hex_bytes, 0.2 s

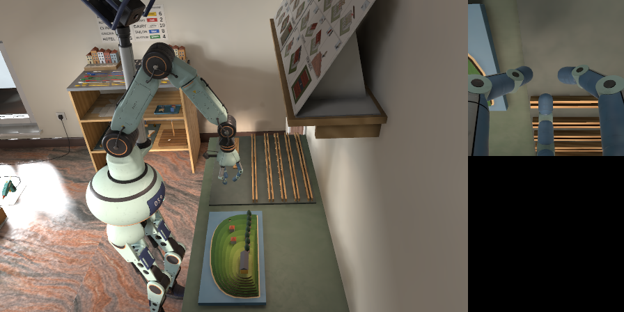R -77 953 1201, -4 100 -1, 54 3 84, 32, tips 0 -25 146, 20 12 146, -20 11 146. Base. Camera 1909, -3 57 82, 100 6 0

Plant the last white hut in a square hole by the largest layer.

9739F18147F27FA7E4C538007E580D8338158167CB82D816800800800
